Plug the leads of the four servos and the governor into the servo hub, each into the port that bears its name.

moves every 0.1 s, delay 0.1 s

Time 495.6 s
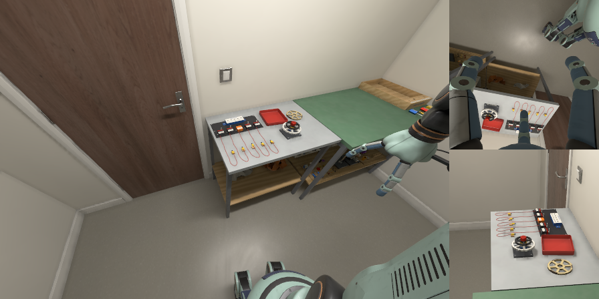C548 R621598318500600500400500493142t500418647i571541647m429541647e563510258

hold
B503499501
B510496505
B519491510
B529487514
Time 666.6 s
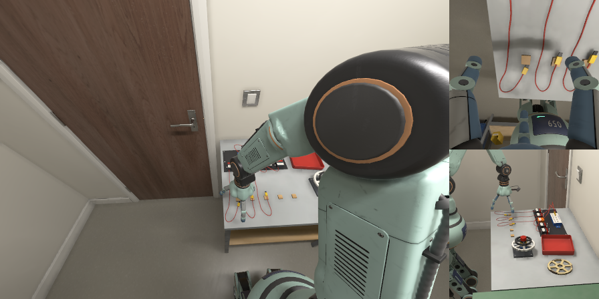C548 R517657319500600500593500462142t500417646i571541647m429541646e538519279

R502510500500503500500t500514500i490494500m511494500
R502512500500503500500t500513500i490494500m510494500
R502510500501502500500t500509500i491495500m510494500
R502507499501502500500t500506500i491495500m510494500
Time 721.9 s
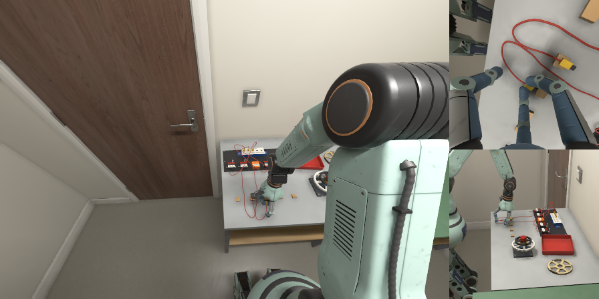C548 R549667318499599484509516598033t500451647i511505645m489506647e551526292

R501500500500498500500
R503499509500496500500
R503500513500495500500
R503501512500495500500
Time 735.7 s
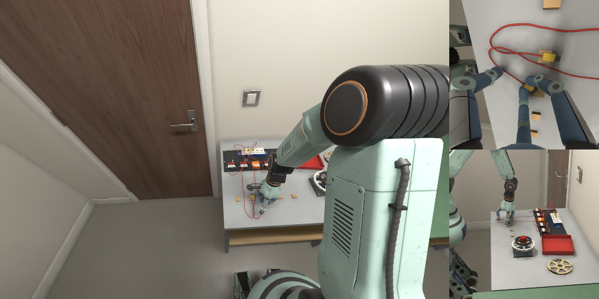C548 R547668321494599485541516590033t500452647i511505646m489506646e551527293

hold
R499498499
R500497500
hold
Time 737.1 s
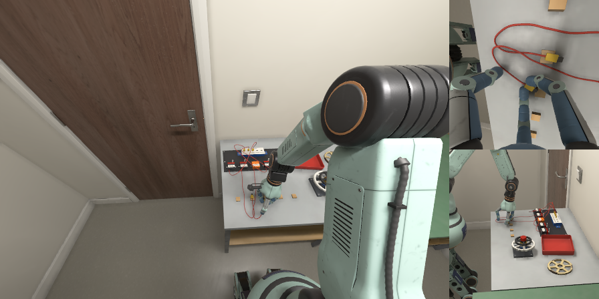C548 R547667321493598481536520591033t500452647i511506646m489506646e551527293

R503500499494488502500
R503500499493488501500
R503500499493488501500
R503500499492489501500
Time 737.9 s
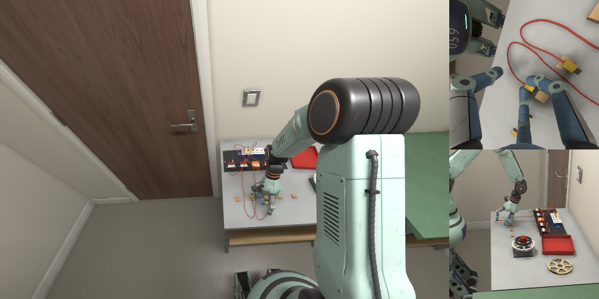C548 R550667319499591459502541591033t500452647i511506646m489506646e551533300

R501500501492493500500
R501501502490496500500
R500500504490499499500
R500500505494500499500
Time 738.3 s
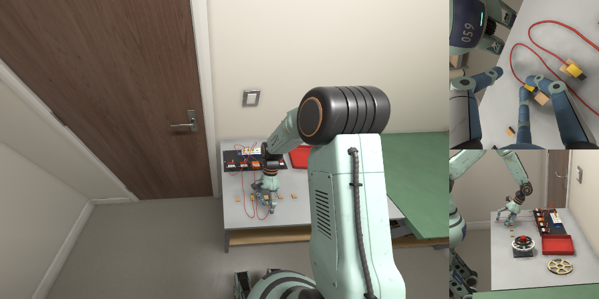C548 R550667320503585447495553585033t500452647i511506646m489506646e550539306

R500499503
R500497502504500500500
R500496502508500501500
R500497502512500501500
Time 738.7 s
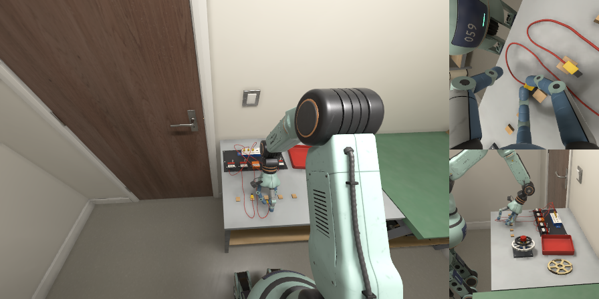C548 R550666321503585448495553585033t500452647i511505646m489506646e550540307

R500498502515500501500
R499498502517500501500
R500498501517500501500
R500499501517500501500
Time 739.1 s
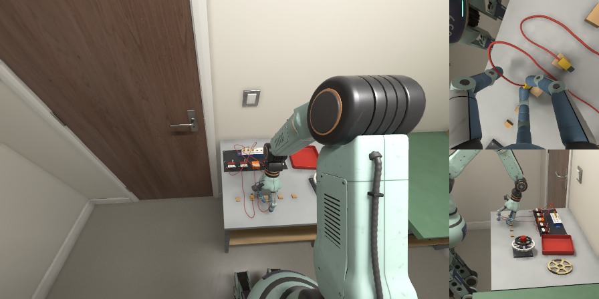C548 R550665323502595468495532595033t500452647i511505646m489506646e550532299

R500501501517500501500
R500502500518500501500
R500501499517500501500
R500500500511500500500
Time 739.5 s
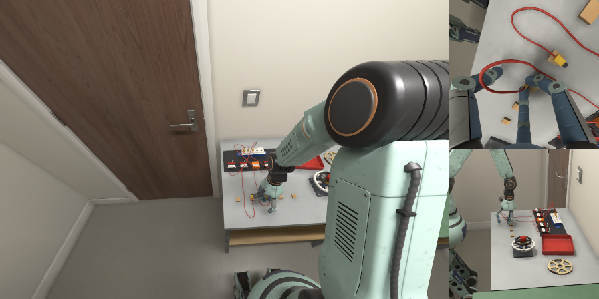C548 R550666323500600494494506600033t500452647i511505646m489506646e551525291

hold
hold
hold
Rt500501500i499501501m501500501
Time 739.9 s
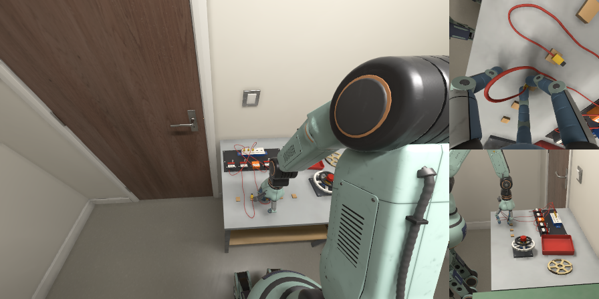C548 R550666324500600500494500600033t500452647i511505646m489506646e551523288

Rt500520500i498502501
Rt500512504i497503501m503500501
Rt500512504i494502500m505500500
Rt500515502i493502499m507500499
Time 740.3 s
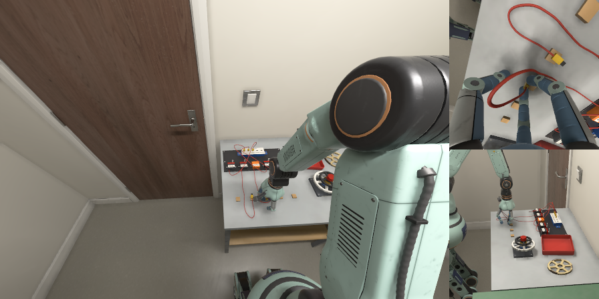C548 R550666324500600500494500600026t500465649i512507648m488506648e551523288

Rt500519498i492501497m508499497
Rt500522496i491499495m510498495
Rt500517496i492499495m508499495
hold
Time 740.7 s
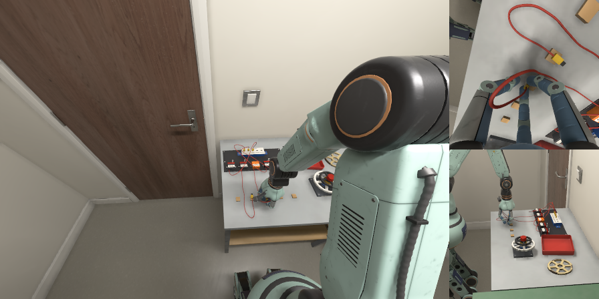C548 R550666324500600500494500600010t500487648i511507648m489506648e551523288

hold
hold
R499500504i499499500m501500500
R499499507t500499500i500499500
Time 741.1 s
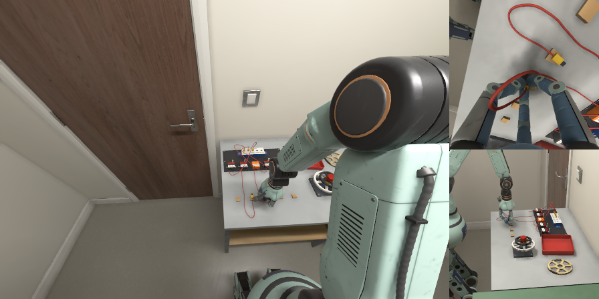C548 R550666324500600500494500600006t500494646i511507647m488507647e551523288

R499499506t500498500i501501500m499501500
Rt500495500i502503499m497502499
R500500500t500494500i503503499m496503499
Rt500496500i503503500m497502500
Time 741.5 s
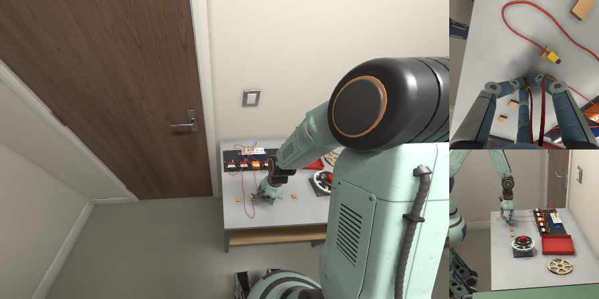C548 R549665326500600500494500600011t500491646i513508647m486507647e550524289

Rt500496500i501500500m500500501
Rt500497500i499499500m502499500
Rt500499500i499499500
Rt500504500i496498500m506497499
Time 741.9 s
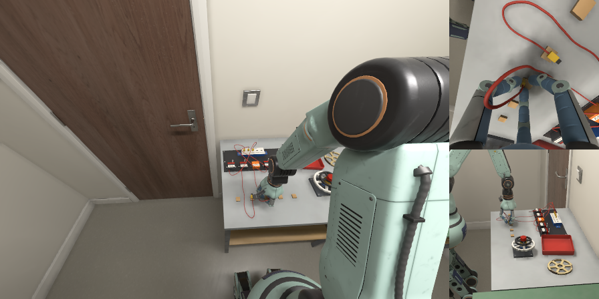C548 R549665326500600500494500600016t500486646i514508646m485508647e550524289

Ri496498500
Ri496497500m505497500
Rt500504501i496497500m505497500
Rt500503498i495497497m505497497
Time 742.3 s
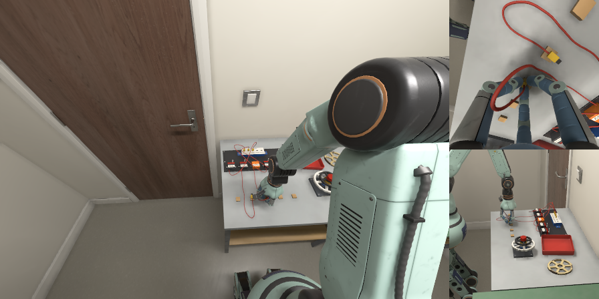C548 R549665326500600500494500600008t500489646i512507647m490506647e550524289

Rt500509494i487493491m513493491
Rt500515490i480489485m520489485
Rt500516491m519488486
Rt500512493i486491491m513490490
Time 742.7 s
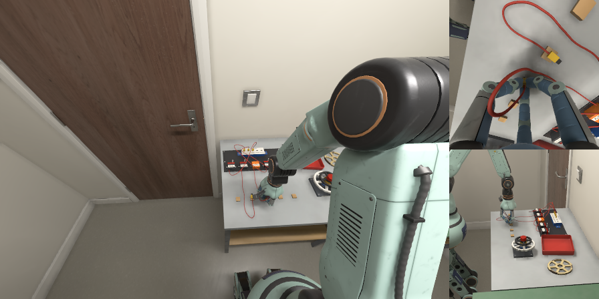C548 R549665326500600500494500600002t500491645i508506645m494505645e550524289

Rt500510495i490492494m510492493
R500498500
R500495500m509492493
R500490501i489492493
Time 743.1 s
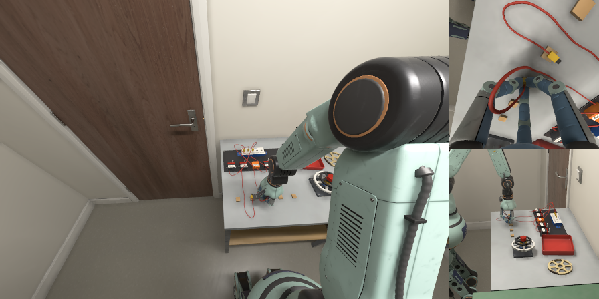C548 R549665326500600500494500600002t500491645i509505645m494505645e550523288

R500483503
R500479505
R500478507
R499484507
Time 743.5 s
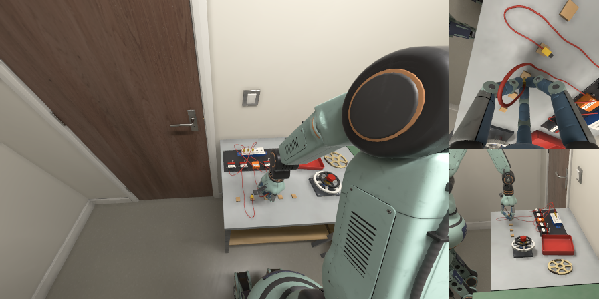C548 R549657327500600500494500600002t500491645i509505645m493505645e551520283

R499493504
R500499501t500511494i490491493m508491494
hold
hold
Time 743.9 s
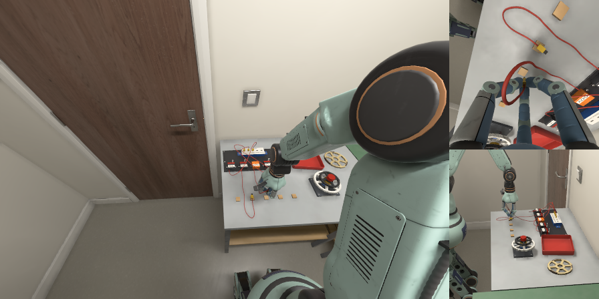C548 R549654329500600500494500600002t500491645i509505645m493504645e551519281

R500498501
R500490509500502501500t500509495i492492494m506492495
R500480519500504501500t500508496i493493496m505493496
R501472527499506502500t500507496i495494496m503494497
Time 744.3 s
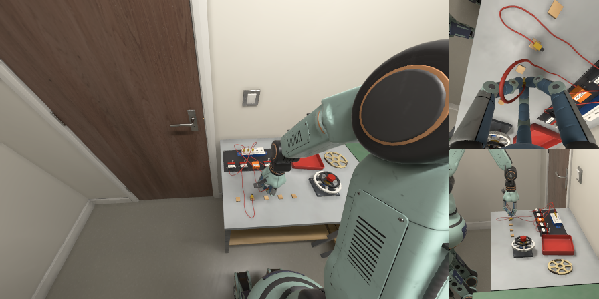C548 R549651331500600500496500600003t500490646i509505645m493504645e551518280

R501468532499508502500i495495497m503495498
R500468536499508502500i496495497m502495498
R500471540500508502500m502496498
R500479544500508502500t500508496i495494497m503495497
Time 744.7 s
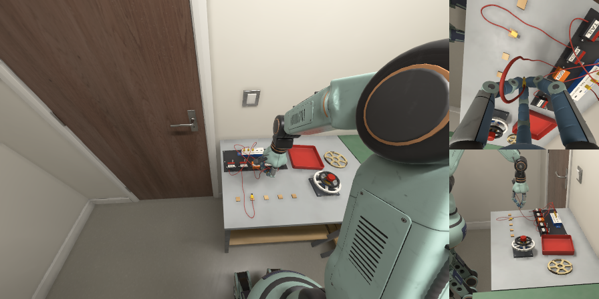C548 R549637346497600499508501600003t500490646i509505645m492503645e552518280

R500486546500508502500t500509496i494493496m504495497
R501493548500508502500t500509495m505495496
R501497549500508502500m505495497
R500500549500507502500
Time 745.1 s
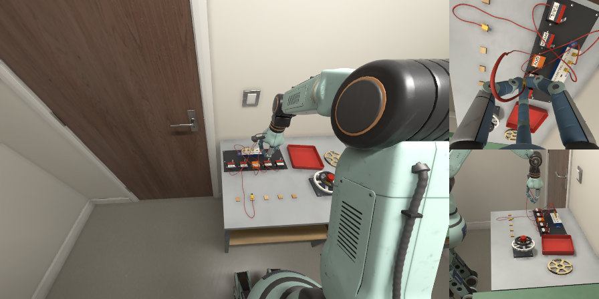C548 R549632367494600499520503598003t500490645i509505646m492503645e553525290

R500501549500507501500
R500503549500506501500
R500507548501506501500
R501520540501505501500
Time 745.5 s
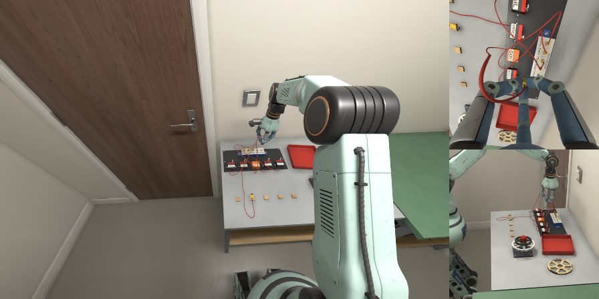C548 R549633388491600498530505595003t500490645i509505646m492503645e553539306

R501531530501505501500
R500534517501503501500
R500531506501502501500
R500523501i494492495m504496497
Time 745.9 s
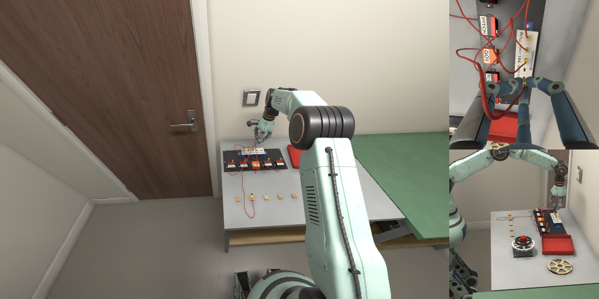C548 R549646399490599498535505593003t500491645i509505646m492503645e554555317

R500518500
R500513500
R500508499
hold
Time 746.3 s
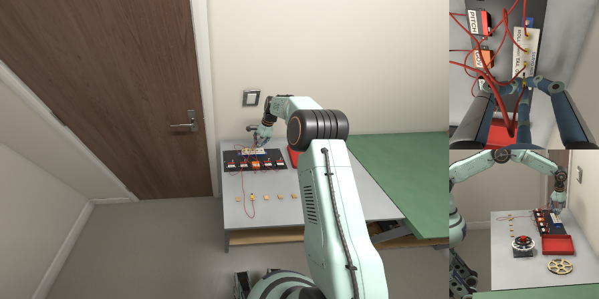C548 R549653399490599499536505593003t500490645i509505645m492503645e554558319

hold
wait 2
Ri495492496m503496498
hold
hold
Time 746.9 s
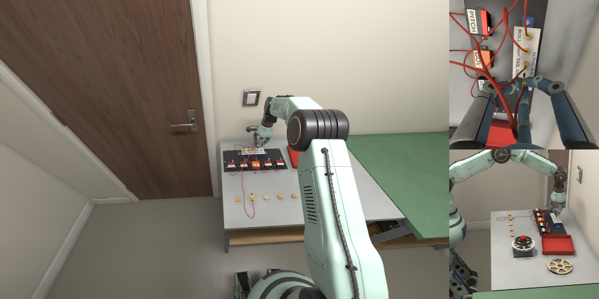C548 R549653399490599499536504593003t500490645i509505645m492503645e554558319

R500506501500500498500
R500512501500499496500
R500512501
R500508500500500499500
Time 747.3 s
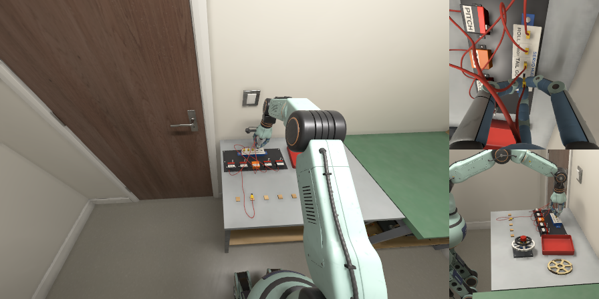C548 R549656399492600499536503593003t500490645i510505645m492503645e553560319

R500504500
hold
hold
R500500500
hold
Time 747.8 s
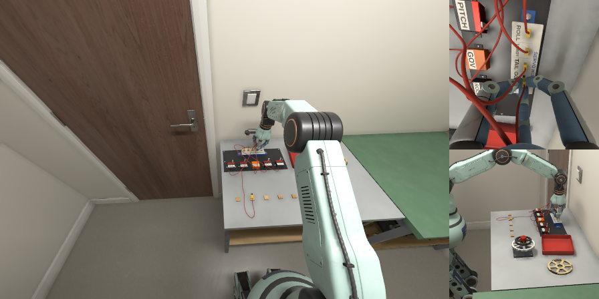C548 R550658400493600499536503593003t500490645i510505645m492503645e553561320

hold
R500502500
R500503500
R500504500
R500504500
R500503500
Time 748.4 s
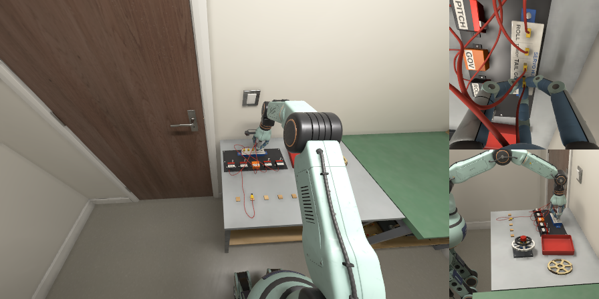C548 R550659400493600499536503593003t500490645i510505645m492503645e553561320

R500503500
R500503500
hold
hold
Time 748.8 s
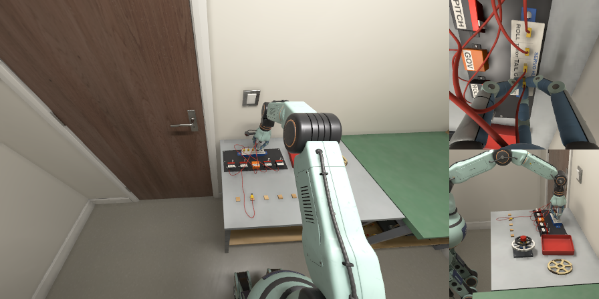C548 R550660400493600499536503593003t500491645i510505645m492503645e553562320

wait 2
Rt501514492i489489492m508493494
Rt501517490i485486489m513490491
Rt501518489i485486488m513490491
hold
R500504500
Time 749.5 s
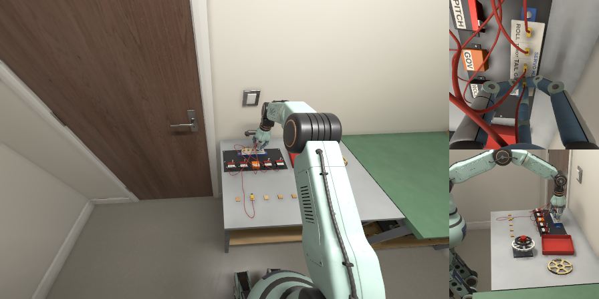C548 R550660400493600499536503593002t500491645i509504645m493503645e553562320

R499505500
R499506500t501516490m511491492
R500507500t500514492i481490487m517491487
hold
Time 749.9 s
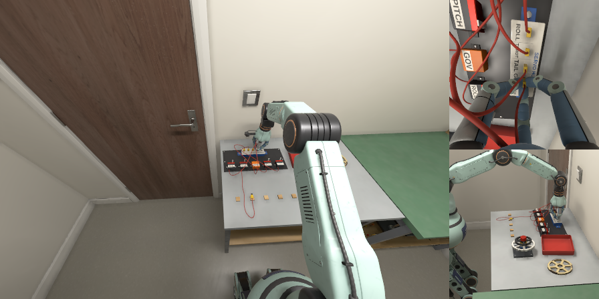C548 R550661400493600500536503593001t500491645i509504645m493503644e553562321

hold
hold
hold
R499505500
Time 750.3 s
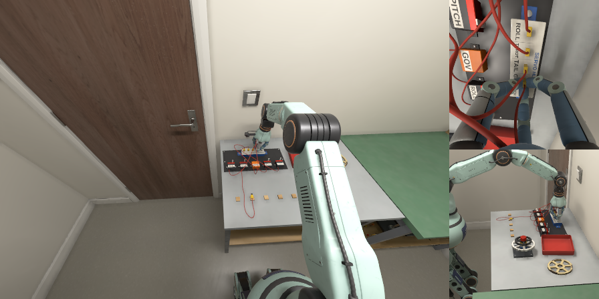C548 R550661400493600499536503593001t500491645i508505645m494503644e553562321

hold
R500506500
R500506501
R499506501
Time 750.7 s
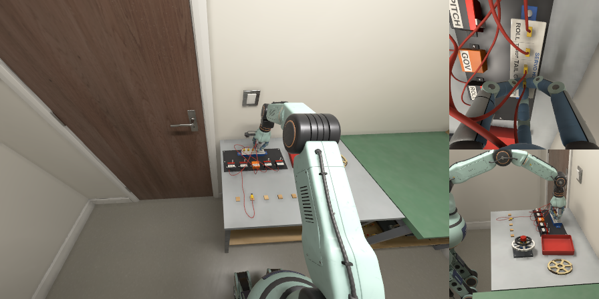C548 R550662400493600500536503593001t500491645i508505645m494503644e553563321

hold
hold
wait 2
R499506500
R499508500
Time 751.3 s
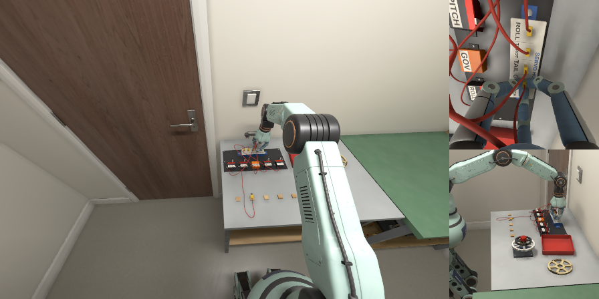C548 R550662400493600500536503593001t500491645i508506644m494503644e553563321

hold
R499507501
R499505501
R499503501
R499501501
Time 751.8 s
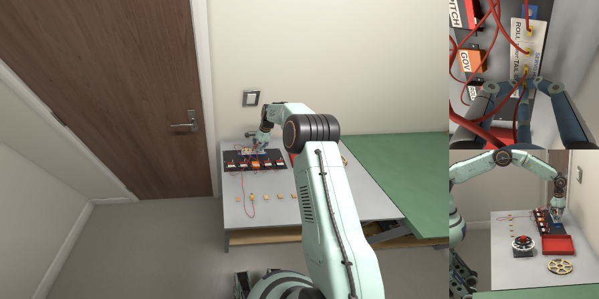C548 R550662400493600500536503593000t500491645i507506644m494503644e553563321

R499499501
hold
hold
hold
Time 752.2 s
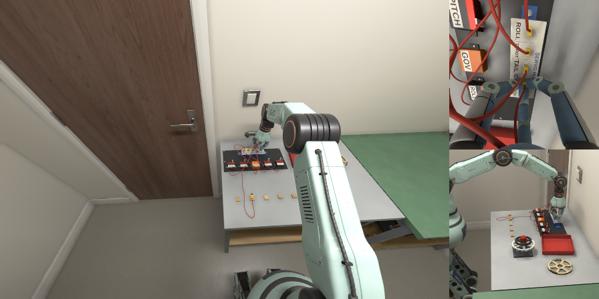C548 R550662399493600499536503593001t500491645i507506644m494503644e553563321

Rt500512494i485490490m514492491
Rt500503498i494495496m505498497
Rt500493501i505501501m494504502
Rt500490502i509504502m490506503
Rt500490502i510504502m490507503
Rt500494501i507503501m493505501
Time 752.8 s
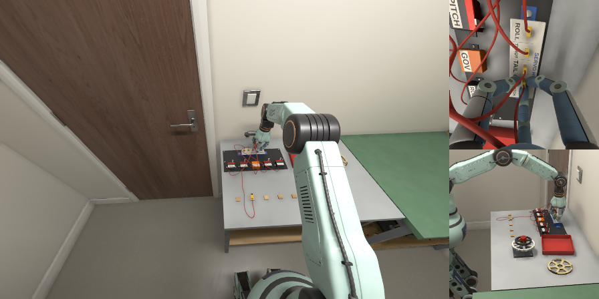C548 R550662400493600499536503593015t500484646i513508646m487507646e553563321

Rt500499500i502501500
hold
hold
hold
R500497500m499501501
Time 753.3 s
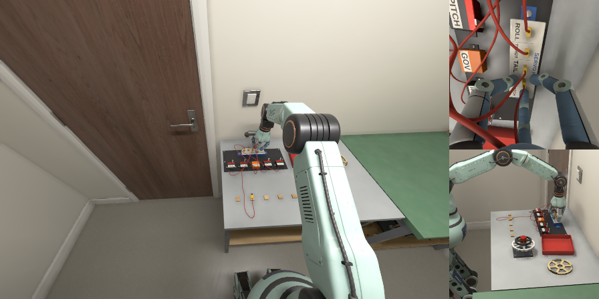C548 R550662400493600499536503593023t500481647i517510646m483510646e553563321

R500490500
R500480500m500500501
R500471499m501499500
R500462498499499500500
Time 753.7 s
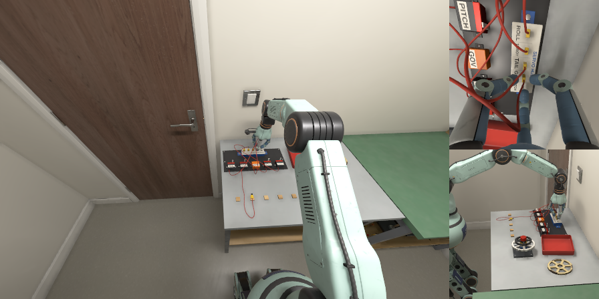C548 R550655400493600499536503593023t500481647i517510646m482510647e553560320

R499455496498497500500
R497457487496496500500
R493465472494494500500
R490478460492492500500
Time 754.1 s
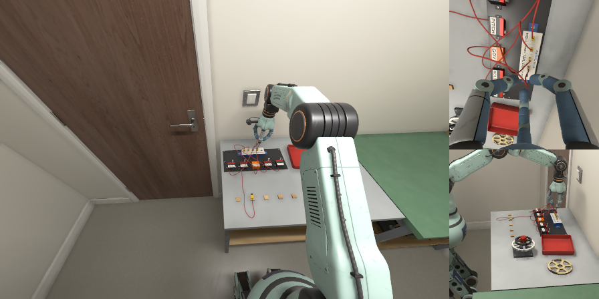C548 R549637395493600495531507595023t500481647i517510646m483510647e553552315

R489491454490491500500
R489499451489490500500
R489502450490490500500
R489507450490490500500
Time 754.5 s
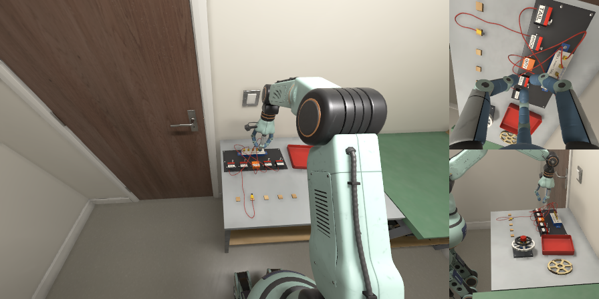C548 R544633374495598481518520596023t500481647i517510646m483510647e550540307

R489514453490491500500
R490523456490492500500
R491531461491492500500
R492536464493493500500
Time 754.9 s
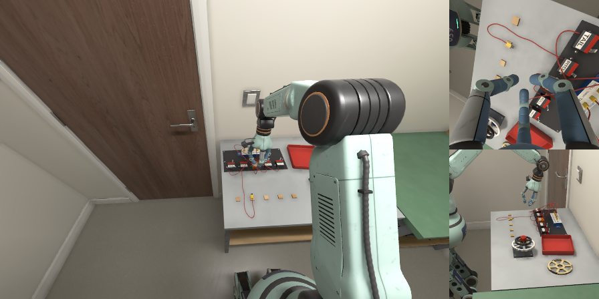C548 R540641354499595467505533594023t500481647i517510646m483510647e547534301

R492537466494494500500
R493533470495495500500
R494526477496497500500
R496517485498498501500
